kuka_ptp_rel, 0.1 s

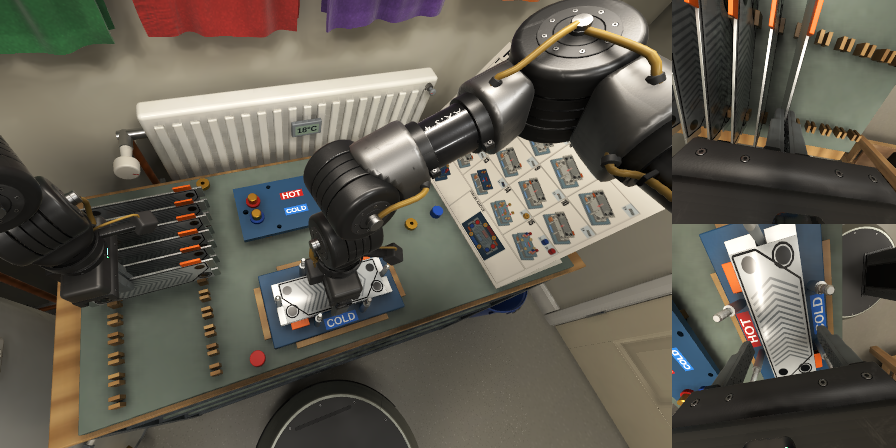R joints 86 2 -115 102 -66 -9 -80, 420 -34 80, 0 0 -100, -100 2 0, 88. L joints 94 34 -124 98 -58 -1 62, 516 290 100, 0 0 -100, -100 1 0, 3. Torso joints 816. Base. Camera 268 73 638, 42 -25 -87, -32 -94 12

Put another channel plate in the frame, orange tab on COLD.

R: PTP_REL {A1 1.83, A2 1.14, A3 2.00, A4 1.42, A5 -0.83, A6 2.32, A7 2.05}
L: PTP_REL {A1 1.29, A2 -0.62, A3 0.48, A4 -1.21, A5 -2.39, A6 4.46, A7 -0.64}
L: GRIP(0.2)
